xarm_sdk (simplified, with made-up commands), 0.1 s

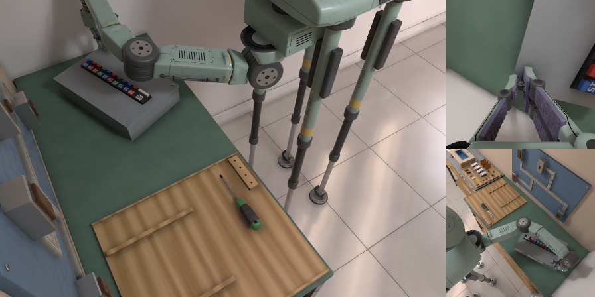R 564 -486 94, 0 0 -100, 81 58 0, 8. Base. Camera 792 680 923, -32 -51 -80, -84 54 -1
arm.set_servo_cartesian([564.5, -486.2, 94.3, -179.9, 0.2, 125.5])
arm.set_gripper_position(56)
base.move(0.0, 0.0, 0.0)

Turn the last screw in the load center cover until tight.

arm.set_servo_cartesian([566.4, -485.2, 94.3, -180.1, 0.1, 108.8])
arm.set_gripper_position(0)
